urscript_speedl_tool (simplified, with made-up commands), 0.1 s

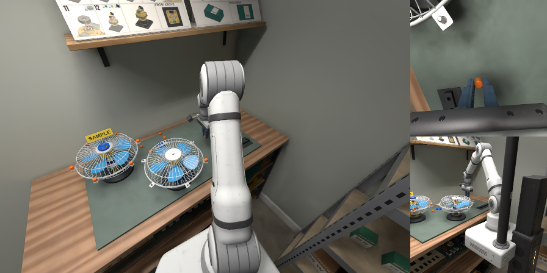R 2 591 665, 0 100 1, -52 -1 85, 14. Base. Camera 707, 0 67 74, 100 0 0

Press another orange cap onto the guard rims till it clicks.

speedl(in_tool([0.167, -0.038, -0.236, 0.00, -0.05, -0.84]), a=5)
rq_move(255)
set_base([0.000, 0.000, 0.00])
